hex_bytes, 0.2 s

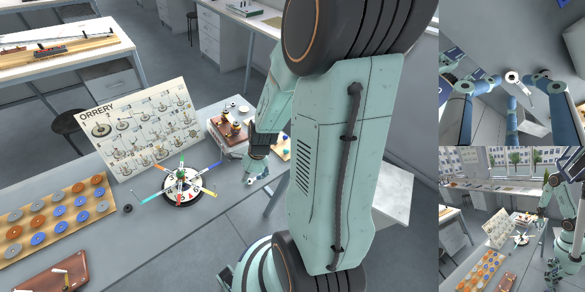R 122 637 362, 0 100 0, 61 0 79, 42, tips 0 -29 146, 25 15 146, -26 14 146. Base. Camera 1541, 0 78 63, 100 0 0

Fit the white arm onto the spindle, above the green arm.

8008008B0800800800B37800800800800800800800800800800800800
